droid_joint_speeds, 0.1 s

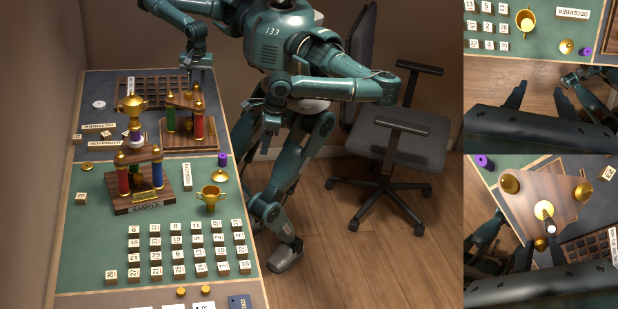R joints 102 35 -92 127 -80 88 44, 323 -92 180, 0 0 -100, 73 -68 0, 31. L joints 131 77 -123 118 -79 85 -2, 391 337 205, 11 -9 -99, -65 -76 -1, 54. Torso joints 329. Base. Camera 1368 1315 1202, -53 -60 -60, -77 63 4

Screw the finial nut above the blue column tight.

[-0.08, 0.01, 0.04, 0.00, -0.02, 0.01, -2.08, 0.72, -0.01, 0.00, -0.01, 0.01, -0.02, -0.02, 0.00, 0.51, 0.008, 0.000, 0.000, 0.00]
